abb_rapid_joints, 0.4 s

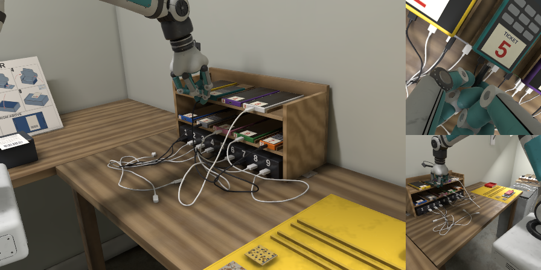R joints -14 23 87 -3 56 116, 671 145 176, 24 1 -97, -17 -98 -5, 8, tips 0 -11 146, -22 7 89, 5 8 146, 15 2 113, 9 -6 116. Torso joints 549. Base. Camera 165 -793 459, 45 83 -34, 86 -50 -7
MoveAbsJ [-14.5,23.0,87.0,-3.4,56.4,116.1], vmax, fine, tool0;
g_MoveTo 7.8;
Set_thumb [0.0,-11.1,146.1];
Set_index [-21.5,6.8,89.4];
Set_middle [5.4,8.4,146.1];
Set_ring [14.5,2.3,113.3];
Set_little [8.9,-6.3,115.6];
Set_torso [548.5];
Set_base [0.0,0.0,0.0];

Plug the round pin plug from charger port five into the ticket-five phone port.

MoveAbsJ [-14.4,23.4,86.5,-3.4,56.5,116.0], vmax, fine, tool0;
g_MoveTo 3.7;
Set_thumb [0.0,-5.7,138.8];
Set_index [-20.1,6.6,93.2];
Set_middle [5.8,4.8,146.7];
Set_ring [10.8,-12.1,99.5];
Set_little [16.2,5.0,99.5];
